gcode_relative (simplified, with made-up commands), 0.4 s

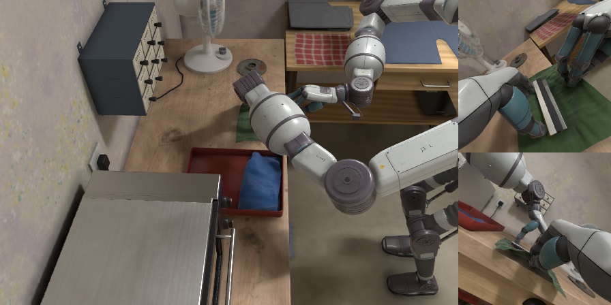R 619 -127 859, 72 4 -69, 69 5 72, 0, tips 20 51 154, 32 63 155, 6 62 154. L 740 -117 845, 0 1 -100, -3 100 1, 86, tips 21 -5 154, 30 -111 155, 6 -111 155. Base. Camera 700 984 1855, 9 -67 -74, -100 -9 -4

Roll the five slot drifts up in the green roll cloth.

T2 G91 G1 X-10.4 Y-0.7 Z0.3 A0.0 B0.0 C0.0 S86.9
T2 M100 (thumb) 0.4 0.2 -1.0
T2 M100 (index) 0.8 -0.9 -0.6
